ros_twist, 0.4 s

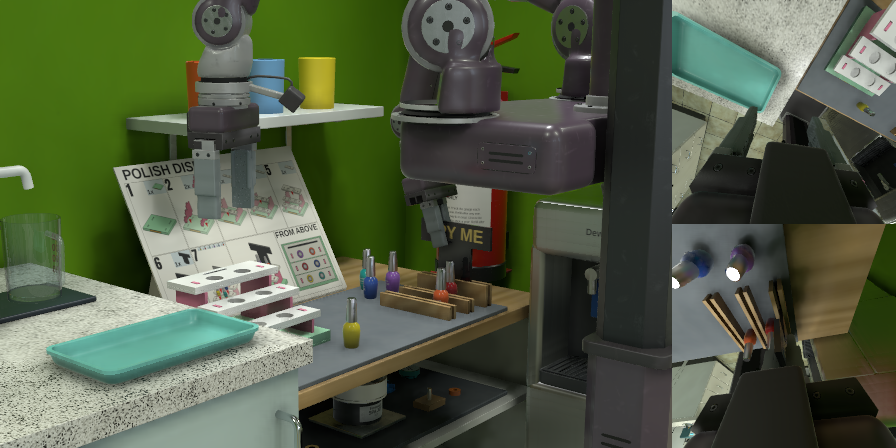R 396 -284 116, -32 0 -95, 0 -100 0, 10. L 279 348 277, 0 0 -100, 30 -96 0, 73. Base. Camera -646 1193 493, 65 -74 -19, -75 -66 0

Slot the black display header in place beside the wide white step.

right_twist: {linear: {x: -0.002, y: 0.008, z: 0.132}, angular: {x: 0.01, y: 0.01, z: -0.02}}
right_gripper: {position: 0.000}
left_twist: {linear: {x: 0.000, y: 0.000, z: 0.000}, angular: {x: 0.00, y: 0.00, z: 0.00}}
left_gripper: {position: 0.073}
cmd_vel: {linear: {x: 0.000, y: 0.000}, angular: {z: 0.000}}
